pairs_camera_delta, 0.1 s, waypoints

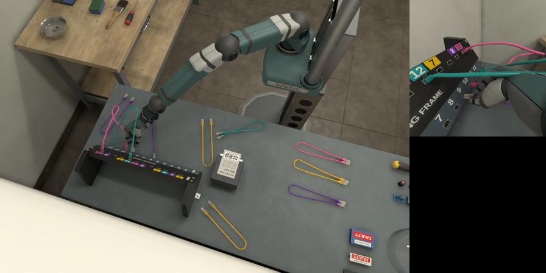R -319 35 1274, -6 88 47, -96 -19 23, 0, tips 13 37 125, 16 59 126, 6 45 63. Base. Camera 2090, -5 -38 -93

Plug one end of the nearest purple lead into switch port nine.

position x=+1 y=+0 z=-1 rotation rx=+0.0 ry=+0.1 rz=+0.0 thumb thumb_x=+3 thumb_y=+14 thumb_z=-5 index index_x=+2 index_y=-15 index_z=-5 middle middle_x=+0 middle_y=-1 middle_z=+1 | base forward=+0 left=+0 turn_left=+0.0
